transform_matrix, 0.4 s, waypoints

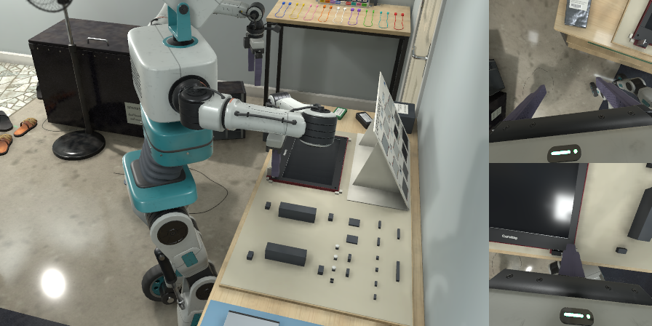R 333 -133 45, 0 0 -100, -57 -82 0, 0. L 453 382 148, 0 0 -100, -17 -98 0, 128. Base. Camera -222 -1318 1003, 29 76 -58, 94 -34 1
right matrix: 0.820 -0.573 -0.001 0.333 -0.573 -0.820 -0.002 -0.133 0.000 0.002 -1.000 0.045; gripper: 0.000
left matrix: 0.985 -0.173 0.003 0.453 -0.173 -0.985 -0.001 0.382 0.003 0.001 -1.000 0.148; gripper: 0.128
base: 0.000 0.000 0.000

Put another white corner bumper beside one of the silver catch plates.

right matrix: 0.819 -0.573 -0.003 0.332 -0.573 -0.819 -0.001 -0.194 -0.002 0.003 -1.000 0.081; gripper: 0.022
left matrix: 0.985 -0.174 0.003 0.452 -0.174 -0.985 -0.004 0.382 0.003 0.004 -1.000 0.149
